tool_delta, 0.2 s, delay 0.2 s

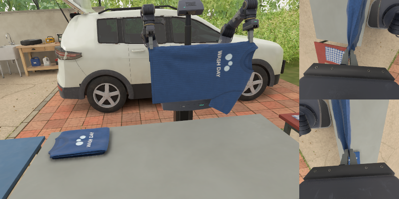R 0 198 1344, 3 96 -27, 10 -27 -96, 4. L 636 198 1401, 2 96 -27, -9 27 96, 4. Base. Camera 747, -2 38 93, 100 5 0

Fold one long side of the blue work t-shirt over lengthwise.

R500500500500500500496 L500500500500500500496 B500500500
